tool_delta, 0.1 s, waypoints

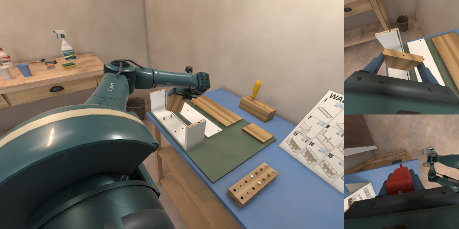R 526 345 -110, 0 100 1, -85 0 -53, 42. L 35 381 692, -37 65 66, 92 32 20, 88. Base. Head 58 36. Camera 1356, 0 58 81, 100 0 0

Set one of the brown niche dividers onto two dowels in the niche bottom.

R500500499500499500490 L486460528504500456490 B500500500 E498501
